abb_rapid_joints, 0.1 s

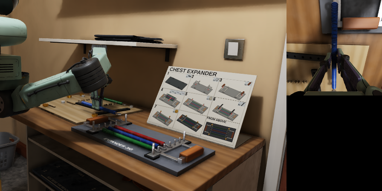R joints 74 109 -69 120 -63 97 143, 598 -57 71, 1 1 -100, -100 2 -1, 15. Torso joints 557. Base. Camera -177 -998 354, 75 64 -19, 66 -75 5
MoveAbsJ [74.1,108.7,-69.0,119.9,-63.3,97.3,142.5], vmax, fine, tool0;
g_MoveTo 15.1;
Set_torso [557.1];
Set_base [0.0,0.0,0.0];

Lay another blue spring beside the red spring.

MoveAbsJ [81.7,107.2,-66.4,119.8,-63.0,100.7,135.2], vmax, fine, tool0;
g_MoveTo 7.4;
